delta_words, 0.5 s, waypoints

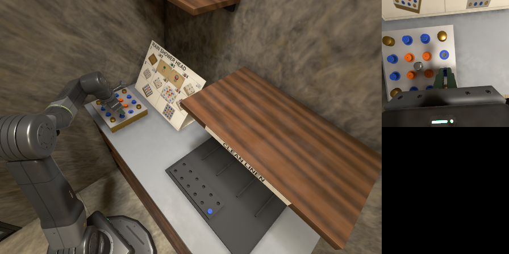R -276 722 619, 22 96 20, 67 0 -74, 7. Base. Camera 803, 8 79 60, 100 -10 0

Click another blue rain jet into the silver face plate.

R down 7 tipaway 0 open 1 B500500500
